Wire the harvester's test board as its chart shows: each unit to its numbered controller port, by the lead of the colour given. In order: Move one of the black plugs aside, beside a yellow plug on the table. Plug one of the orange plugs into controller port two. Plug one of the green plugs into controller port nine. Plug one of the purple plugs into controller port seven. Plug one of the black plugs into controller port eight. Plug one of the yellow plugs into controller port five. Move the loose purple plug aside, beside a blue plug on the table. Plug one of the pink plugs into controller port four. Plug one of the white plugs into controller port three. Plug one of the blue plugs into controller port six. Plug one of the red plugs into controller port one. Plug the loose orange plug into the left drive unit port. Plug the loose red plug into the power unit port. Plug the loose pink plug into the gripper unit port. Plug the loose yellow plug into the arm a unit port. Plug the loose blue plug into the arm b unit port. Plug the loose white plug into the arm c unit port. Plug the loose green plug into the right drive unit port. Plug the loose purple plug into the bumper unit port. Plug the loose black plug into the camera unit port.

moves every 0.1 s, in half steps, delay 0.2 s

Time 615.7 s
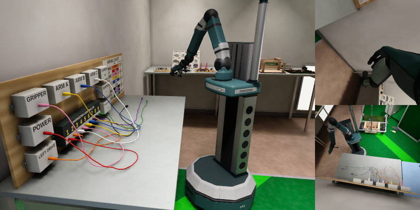C518 R536588722510584554404493528015t517526607i517568608m506543574e590471651

B500500572
B500500568
B500500560
B500500549
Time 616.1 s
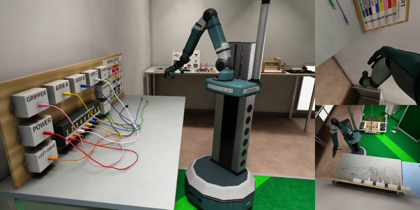C518 R519588700498584555401493507015t517526607i517568608m506543574e587471643

B500500536
R500500500 B500500523
B501500509
R500500503 B509500500
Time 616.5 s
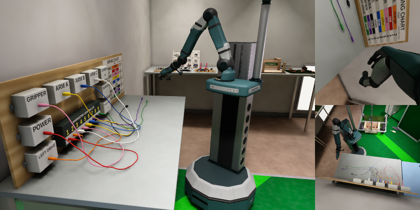C518 R510588683489584554401493492015t517526607i517568608m506543574e586471638

B521500495
B535500494
B547500493
B556499492
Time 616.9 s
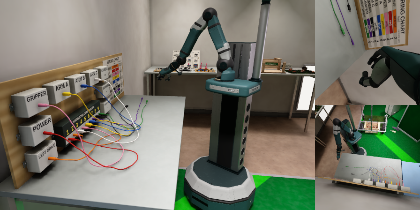C518 R507588680489584553401493491015t517526607i517568608m506543574e583471634

B560499491
B561500492
B558500493
B552500492
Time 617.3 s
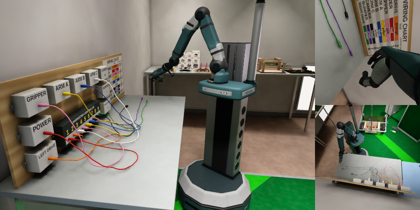C518 R492588666490584554401493493015t517526607i517568608m506543574e568471619

B542500493
R502500501 B530500495
B515500498
hold
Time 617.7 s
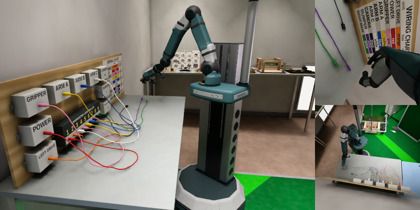C518 R477588652491584554400493495015t517526607i517568608m506543574e552471604

hold
hold
hold
hold
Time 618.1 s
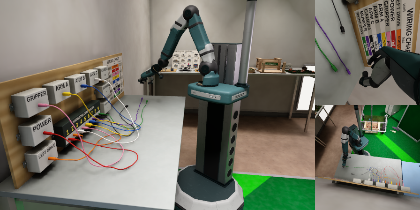C518 R475588651491584554400493495015t517526607i517568608m506543574e549471602

hold
R503520500
R504544498
R507566498
